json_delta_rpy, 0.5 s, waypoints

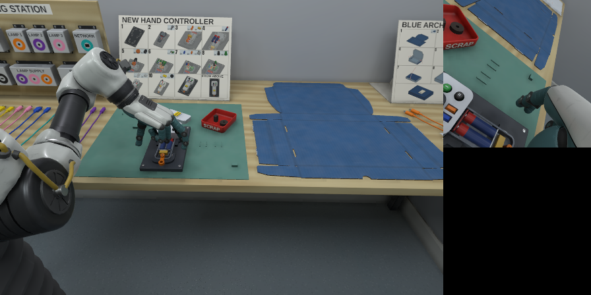R 340 -393 61, 1 0 -100, -16 -99 0, 96, tips 15 -12 123, 24 106 124, 6 106 125, -10 40 66, -21 38 60. Base. Camera -224 -463 458, 79 -12 -60, -14 -99 1

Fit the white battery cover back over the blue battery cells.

{"arm": {"position": {"x": 6.9, "y": -1.7, "z": 16.8}, "rotation": {"roll": 0.1, "pitch": 0.0, "yaw": 1.7}, "grip": 0.73, "thumb": {"thumb_x": 0.0, "thumb_y": 16.4, "thumb_z": 0.8}, "index": {"index_x": 0.0, "index_y": -17.9, "index_z": 1.0}, "middle": {"middle_x": -0.1, "middle_y": -17.3, "middle_z": 0.1}, "ring": {"ring_x": -0.1, "ring_y": 0.1, "ring_z": -0.1}, "little": {"little_x": 0.3, "little_y": 0.0, "little_z": 0.0}}}
